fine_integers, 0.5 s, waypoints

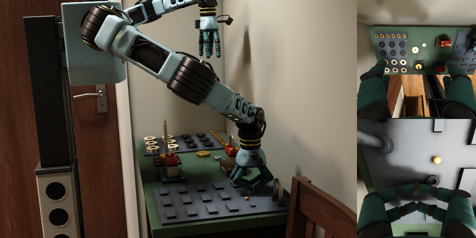R 466 -192 811, 0 0 -100, -100 0 0, 2, tips 19 -9 109, 19 9 109, -19 6 108, -19 -7 108. L 442 215 1193, 0 0 -100, 0 -100 0, 112, tips 19 66 131, 19 -66 131, -19 -66 131, -19 66 131. Base. Camera 99 -1387 1305, 13 97 -21, 99 -14 -5
46646,-19195,81062,-22127,22206,-5,211,1856,-903,10871,1857,928,10876,-1857,644,10767,-1857,-653,10767,44188,21530,119266,31409,5,-36,11170,1859,6610,13104,1857,-6607,13105,-1857,-6607,13105,-1857,6614,13101,0,0,0

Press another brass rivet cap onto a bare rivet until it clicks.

38159,-11622,84684,-22137,22204,7,0,1856,-380,10593,1857,140,10504,-1857,113,10458,-1857,-124,10459,44158,21526,119282,31411,6,-7,11170,1859,6611,13104,1857,-6606,13105,-1857,-6606,13105,-1857,6614,13101,3,1,0
